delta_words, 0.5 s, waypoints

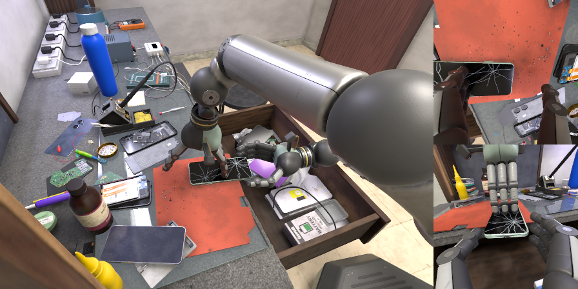R 94 508 431, -98 9 -18, -18 0 98, 86, tips 0 -53 145, 23 51 147, 0 51 147, -23 50 146. L -43 477 408, -15 99 -1, -98 -15 -15, 126, tips 0 75 145, 23 -73 147, 0 -73 147, -23 -74 147. Camera 514, 2 70 72, 100 -2 0

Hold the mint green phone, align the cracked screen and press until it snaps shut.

R right 18 up 1 away 3 open 14t500491500i500509500m500509500r500509500 L right 10 up 12 away 2 tipaway 0t500501500i500498500m500499500r500499500
